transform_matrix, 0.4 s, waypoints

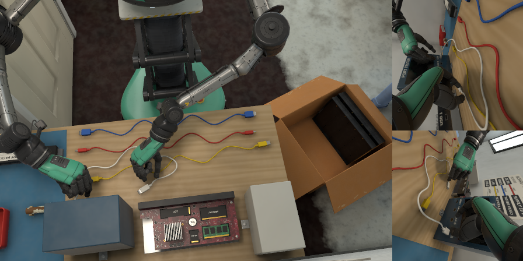R 654 -275 89, 59 -1 -81, 9 99 5, 16, tips 14 25 124, 15 69 126, 7 43 74, -10 40 66, -22 39 59. L 613 -88 24, 63 9 -77, -17 98 -3, 10, tips 15 -29 124, 15 -65 125, 6 -44 69, -10 -41 62, -21 -39 56. Base. Camera 883 12 1004, -37 5 -93, 13 99 0
right matrix: -0.806 0.094 0.585 0.654 0.105 0.994 -0.014 -0.275 -0.583 0.051 -0.811 0.089; gripper: 0.016; thumb: 0.014 0.025 0.124; index: 0.015 0.069 0.126; middle: 0.007 0.043 0.074; ring: -0.010 0.040 0.066; little: -0.022 0.039 0.059
left matrix: -0.759 -0.173 0.628 0.613 -0.153 0.984 0.087 -0.088 -0.633 -0.030 -0.774 0.024; gripper: 0.010; thumb: 0.015 -0.029 0.124; index: 0.015 -0.065 0.125; middle: 0.006 -0.044 0.069; ring: -0.010 -0.041 0.062; little: -0.021 -0.039 0.056
base: 0.000 0.000 0.000

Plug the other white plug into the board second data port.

right matrix: -0.771 0.284 0.571 0.634 0.257 0.958 -0.129 -0.222 -0.583 0.047 -0.811 0.093; thumb: 0.015 0.025 0.124; little: -0.021 0.039 0.059
left matrix: -0.772 -0.137 0.621 0.611 -0.130 0.990 0.058 -0.043 -0.623 -0.036 -0.782 0.070; gripper: 0.016; thumb: 0.015 -0.025 0.124; index: 0.015 -0.069 0.125; middle: 0.007 -0.044 0.072; ring: -0.010 -0.041 0.065; little: -0.021 -0.039 0.060
